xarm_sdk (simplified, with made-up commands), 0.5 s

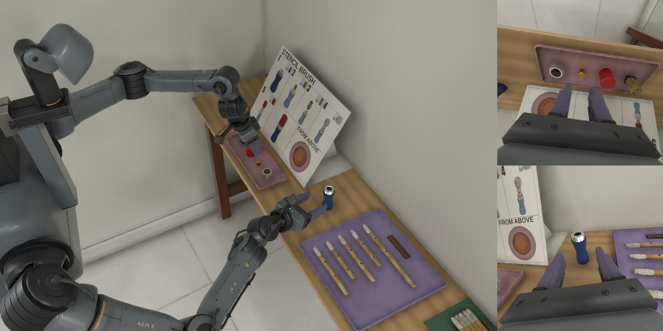R 723 3 72, 91 33 -26, 34 -94 0, 58. L 636 273 96, 31 1 -95, -5 100 0, 33. Base. Camera 299 -761 1160, 20 66 -73, 94 -34 -6
right.set_servo_cartesian([723.3, 3.3, 71.8, 179.4, -74.8, 20.5])
right.set_gripper_position(521)
left.set_servo_cartesian([636.1, 273.1, 95.8, -179.9, 17.8, -177.3])
left.set_gripper_position(300)
base.move(0.0, 0.0, 0.0)

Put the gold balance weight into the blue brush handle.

right.set_servo_cartesian([723.4, 2.7, 56.7, 179.4, -74.9, 20.5])
left.set_servo_cartesian([635.8, 273.0, 80.1, -179.9, 17.8, -177.3])
base.move(0.0, -0.1, 0.0)
